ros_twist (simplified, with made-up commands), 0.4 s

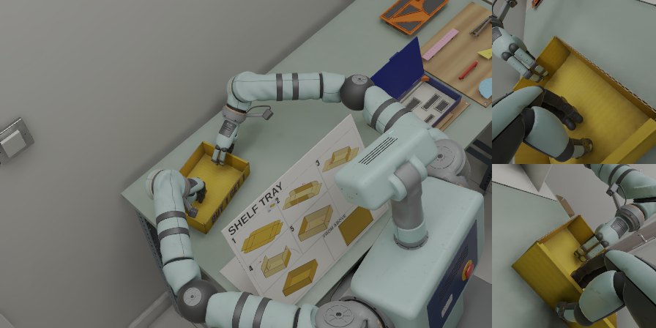R 631 -77 883, 6 15 -99, -7 99 14, 21, tips 12 23 104, 18 56 105, 3 57 105. L 621 74 867, 2 13 -99, -7 99 13, 22, tips 12 -22 104, 18 -57 106, 3 -57 105. Base. Camera -54 661 2340, 36 -43 -83, -82 -57 -6

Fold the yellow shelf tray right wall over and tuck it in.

right_twist: {linear: {x: 0.000, y: -0.005, z: 0.030}, angular: {x: 0.00, y: 0.00, z: 0.00}}
right_gripper: {position: 0.021}
right_thumb: {thumb_x: 0.000, thumb_y: 0.000, thumb_z: 0.000}
right_index: {index_x: 0.000, index_y: 0.000, index_z: 0.000}
right_middle: {middle_x: 0.000, middle_y: 0.000, middle_z: 0.000}
left_twist: {linear: {x: 0.000, y: 0.000, z: 0.000}, angular: {x: 0.00, y: 0.00, z: 0.00}}
left_gripper: {position: 0.024}
left_thumb: {thumb_x: 0.000, thumb_y: 0.000, thumb_z: 0.000}
left_index: {index_x: 0.000, index_y: 0.000, index_z: 0.000}
left_middle: {middle_x: 0.000, middle_y: 0.000, middle_z: 0.000}
cmd_vel: {linear: {x: 0.000, y: 0.000}, angular: {z: 0.000}}
